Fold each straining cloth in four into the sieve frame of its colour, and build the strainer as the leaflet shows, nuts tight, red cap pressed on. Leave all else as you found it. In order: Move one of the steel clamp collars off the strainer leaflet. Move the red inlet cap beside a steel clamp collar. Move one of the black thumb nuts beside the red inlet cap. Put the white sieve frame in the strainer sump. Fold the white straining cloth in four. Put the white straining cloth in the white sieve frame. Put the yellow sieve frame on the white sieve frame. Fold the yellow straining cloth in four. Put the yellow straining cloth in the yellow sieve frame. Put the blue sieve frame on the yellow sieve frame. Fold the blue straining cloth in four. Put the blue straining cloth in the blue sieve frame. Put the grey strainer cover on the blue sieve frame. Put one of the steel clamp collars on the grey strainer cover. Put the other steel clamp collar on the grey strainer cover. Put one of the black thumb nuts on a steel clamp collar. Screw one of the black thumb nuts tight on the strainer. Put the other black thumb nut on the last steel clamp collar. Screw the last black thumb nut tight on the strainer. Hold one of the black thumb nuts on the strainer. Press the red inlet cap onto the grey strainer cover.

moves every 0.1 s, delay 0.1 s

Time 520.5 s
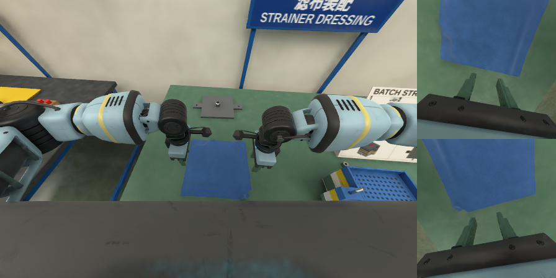C555 R544624308500600500510500600045e617552289 L479624313500600500491500400046e404562299 E500554

R497513505 L502513503500499500500
R496516507500499500500 L503517504e505505501
R495520508500499500500 L504521504500499500500
R495523509500499500500 L505522506500499500500
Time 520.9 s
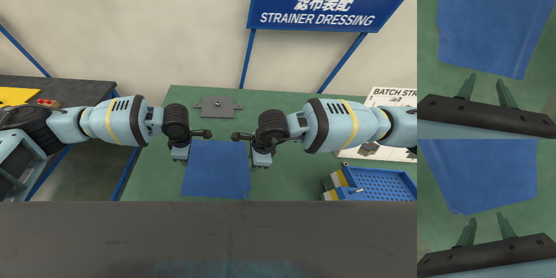C555 R543629310500600500509500600045e615555291 L480629315500600500492500400046e406564299 E500554

R495524509500498500500 L505524506500499500500
R495523508 L504524505500499500500
R496520505 L502521503
R499517503 L501517501
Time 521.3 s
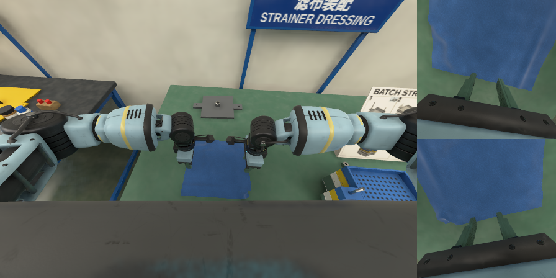C555 R540641314500600500506500600045e610562293 L482641317500600500494500400046e409570299 E500554

R500513501 L500512501
R500508500 L500508500
hold
R500501500 L500501500
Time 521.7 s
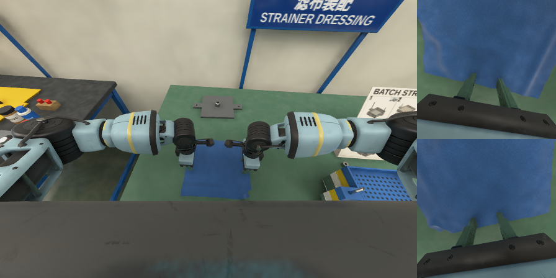C555 R540645314500600500506500600045e609564293 L482645317500600500493500400046e410572298 E500554

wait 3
R500501500 L500501500
R500503500 L500503500
R500504500 L500504500
R500504500 L500504500
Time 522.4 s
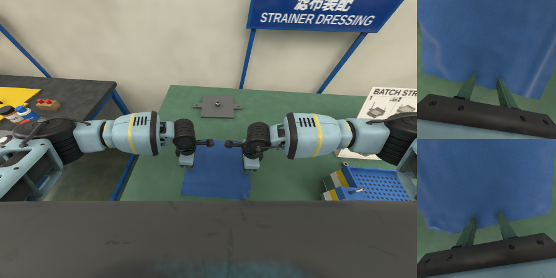C555 R540646314500600500506500600045e609564293 L482646317500600500493500400046e410573298 E500554

R500503500 L500504500
R500504500 L500505500500500500497
L500505500500500500496
L500504500
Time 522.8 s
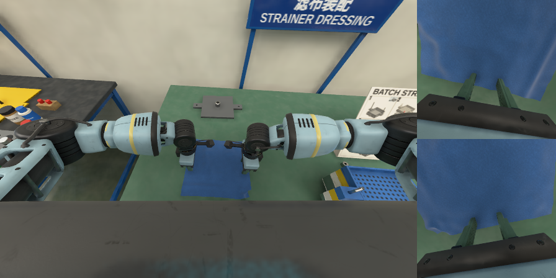C555 R540647315500600500506500600045e609564293 L483647318500600500493500400043e410573299 E500554

R500503500 L500504500500500499503
hold
L499503500
hold
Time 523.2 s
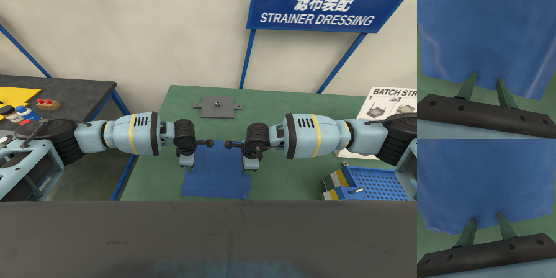C555 R540647314500600500506500600045e609564293 L483647318500600499493499400045e410573298 E500554

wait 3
R500503500500500500493 L500504500501500500493
hold
R500503500500500500493 L499504500500500500493
R500503500500500501493 L499503500
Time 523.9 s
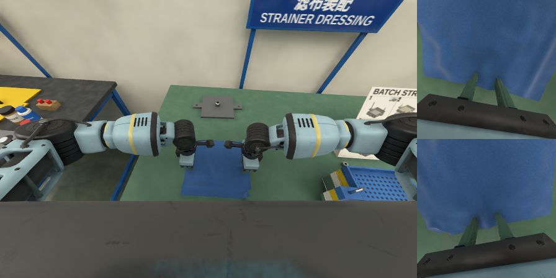C555 R540647314501600500506500600035e609564293 L483647318500600500493500400034e410573298 E500554

R500503500500500501493 L499503501500500500493
R501503500500500500493 L499504501
R501503500500500500493 L499504500501500500493
R501503500500500500493
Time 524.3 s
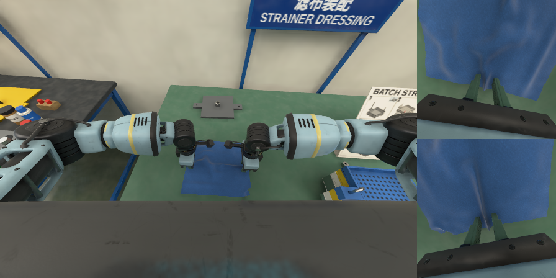C555 R540647314500600500506500600021e609564293 L483647318500600500493500400021e410573298 E500554

R501503501500500500493 L500504500500500500493
R500503501500500500493
R500503500500500500494 L500504500500500500495
R500503500500500500496
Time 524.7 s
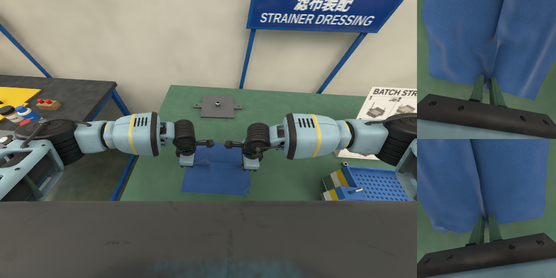C555 R540647314500600500506500600008e609564293 L483647318500600500493500400008e410573298 E500554

R501503500500500500497 L499503500500500500497
hold
R501503500500500500497 L500504500500500500497
hold
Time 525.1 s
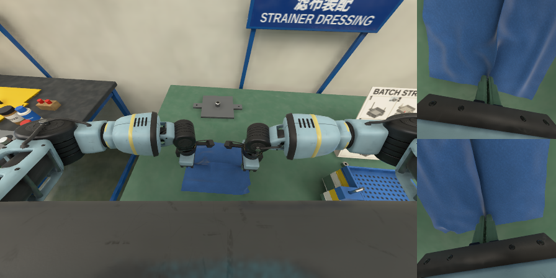C555 R540647314500600500506500600002e609564293 L483647318500600500493500400002e410573298 E500554

L499504500
R501504500499500500504 L499504500500500500504
hold
R501503500500500500500
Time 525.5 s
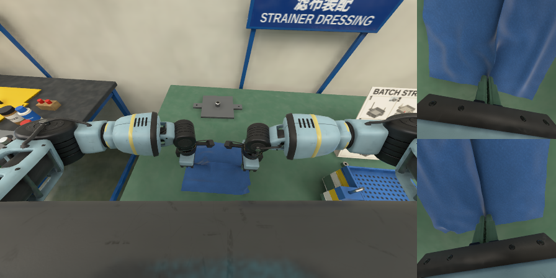C555 R540647314500600500506500600002e609565293 L483647318500600500493500400002e410573298 E500554

hold
hold
R501504500
hold
hold
R501503500
hold
hold
R501504500
hold
hold
R501503500
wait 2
R501499500 L499499500
R501493500 L499494500
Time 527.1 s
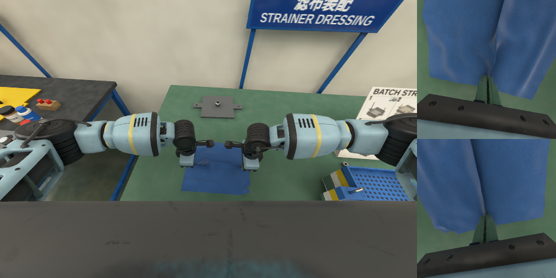C555 R540646314500600500506500600002e609564293 L482646317500600500493500400002e410573298 E500554

R500485501 L500486500
R500479500 L500479500
R500475499 L500474500
R501472499 L499472499
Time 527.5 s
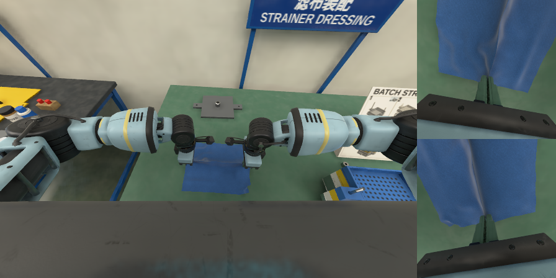C555 R540639314500600500506500600002e611562293 L482639318500600501493501400002e409571299 E500554

R500471498 L499471499
R500470498 L500471499
R500471497500501500500 L500471498499501500500
R500471495e503483500 L500471497e498483503
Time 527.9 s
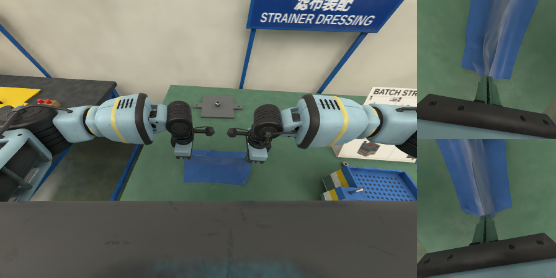C555 R541625313500600500507500600002e613554292 L482625317500600500493500400002e407563300 E500554

R500471494499501499500 L500471497500501500500e498482503
R499472494499502500500 L500472496500501500500
R499476490 L499475492500501500500
R499481485 L498480487
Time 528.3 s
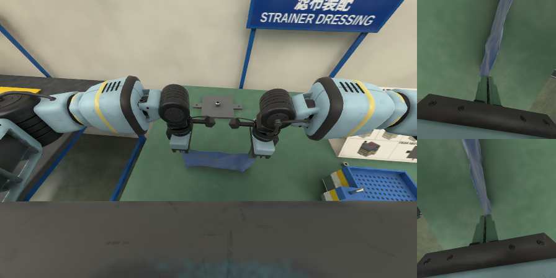C555 R540612310500600500509500600002e615547291 L482613315500600500491500400002e406556300 E500554

R498486482 L498486484
R498491482 L499492483
R499495487 L499496486
R500497492 L499497491
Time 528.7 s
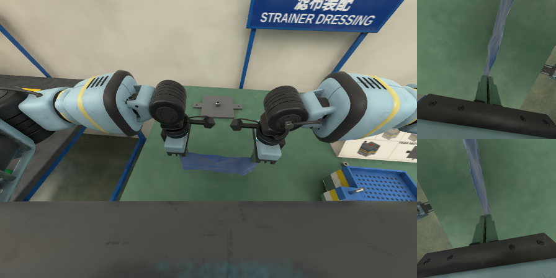C555 R540608303500600500509500600002e616545291 L481608308500600501491501400002e404555300 E500554

hold
hold
L500500500
hold
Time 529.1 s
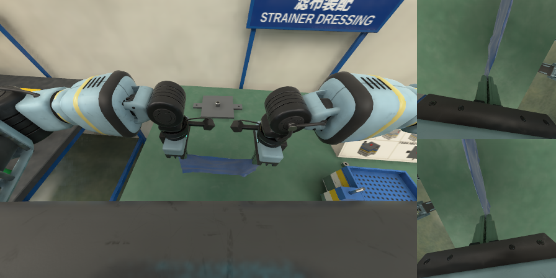C555 R540607302500600500509500600002e616545291 L481608307500600500491500400002e404554300 E500554

L500500500500501500500
hold
hold
hold
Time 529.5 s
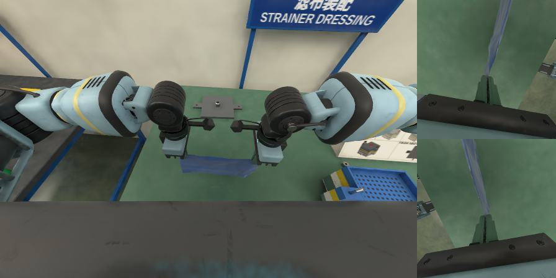C555 R540607302500600500509500600002e616545291 L481608307500600500490500400002e404554300 E500554

R500503499 L500503500
R499506499 L500507500499500500500
R499510500499500500500 L500511500
R500513502498500500500 L500513501498500500500
